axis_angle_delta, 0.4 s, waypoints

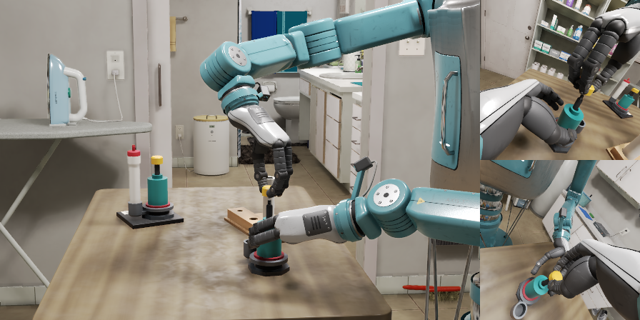R 445 112 861, -2 0 -100, -64 76 1, 17, tips 16 30 124, 21 62 125, 4 61 125. L 437 130 785, 45 -77 -46, -86 -50 0, 54, tips 15 -12 125, 21 -82 126, 4 -81 125. Base. Camera 417 1245 1136, 7 -98 -20, -100 -7 0

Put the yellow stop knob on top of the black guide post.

right position: 0.0 0.0 0.0; gripper: 0.2; thumb: 0.1 1.8 -0.6; index: -0.1 -1.2 -0.4; middle: 0.1 -0.6 -0.2
left position: 0.7 -1.3 -0.8; rotation: 0.97 0.13 0.20 0.1; gripper: 4.0; thumb: 0.0 -0.6 0.0; index: 0.0 0.9 0.0; middle: 0.0 0.8 0.0
base: 0.0 0.0 0.0
